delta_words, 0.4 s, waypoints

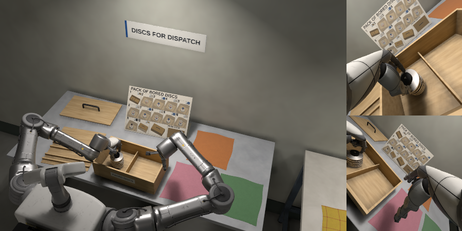R -21 1307 1075, 0 100 0, 3 0 100, 104, tips 9 -10 133, 25 112 135, 6 113 135, -11 113 131. L -299 1434 1210, 1 100 0, -38 0 -92, 30, tips 13 -19 134, 16 -83 136, 7 -47 80, -11 -43 71. Base. Camera 1539, 1 68 73, 100 -2 0

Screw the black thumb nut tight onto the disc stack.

R left 1 L right 0 tipaway 0 close 8t501495500i500506500m500500500r500500500 B500500500
